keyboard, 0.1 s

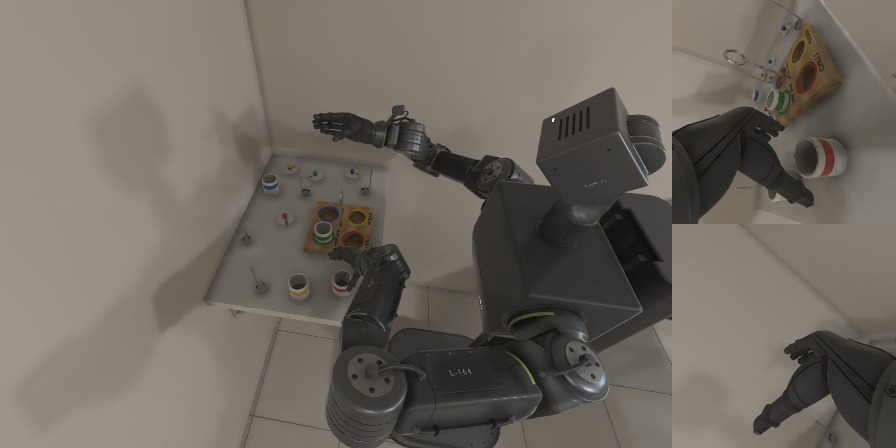R -19 422 650, -88 -9 -46, -47 3 88, 81, tips 13 -10 103, 18 89 104, 3 90 105, -11 90 102, -24 88 86. L 27 716 436, -41 91 -9, 27 3 -96, 81, tips 12 8 104, 17 -87 105, 3 -87 106, -11 -87 103, -23 -86 87. Camera 804, 1 77 64, 100 -1 0

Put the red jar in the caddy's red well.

L> f8 x12 thumb 0 -7 0 index 0 5 0 middle 0 5 -1 ring 0 5 0 little 0 5 2
